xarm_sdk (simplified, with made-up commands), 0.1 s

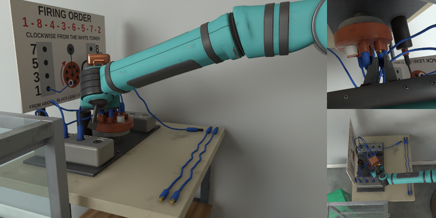R 824 -486 939, 20 -86 -47, 97 23 0, 13. Camera 571 387 1142, 5 -97 -22, -100 -5 0
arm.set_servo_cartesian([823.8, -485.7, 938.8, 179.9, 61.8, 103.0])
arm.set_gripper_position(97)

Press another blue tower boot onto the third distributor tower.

arm.set_servo_cartesian([823.4, -486.3, 930.4, 180.4, 61.6, 103.3])
arm.set_gripper_position(2)
